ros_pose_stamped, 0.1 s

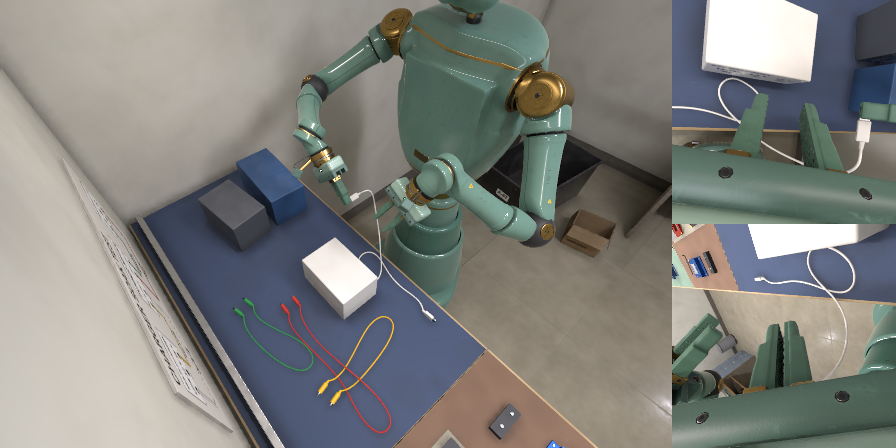R 459 2 1036, -2 71 -71, 0 -71 -71, 3. L 445 137 1053, 47 -37 -80, -8 -92 38, 30. Base. Camera 890 546 1778, -37 -51 -77, -79 62 -3
right_pose: {position: {x: 0.4591, y: 0.0024, z: 1.0364}, orientation: {x: -0.924, y: -0.006, z: 0.009, w: 0.382}}
right_gripper: {position: 0.0033}
left_pose: {position: {x: 0.4447, y: 0.1369, z: 1.0527}, orientation: {x: 0.950, y: 0.011, z: 0.243, w: 0.197}}
left_gripper: {position: 0.0300}
base: {forward: 0.0000, left: 0.0000, turn_left: 0.000}

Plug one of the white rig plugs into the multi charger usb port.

right_pose: {position: {x: 0.4589, y: 0.0025, z: 1.0363}, orientation: {x: -0.924, y: -0.006, z: 0.010, w: 0.382}}
right_gripper: {position: 0.0003}
left_pose: {position: {x: 0.4260, y: 0.0959, z: 1.0726}, orientation: {x: 0.935, y: 0.042, z: 0.191, w: 0.297}}
base: {forward: -0.0001, left: -0.0001, turn_left: -0.001}
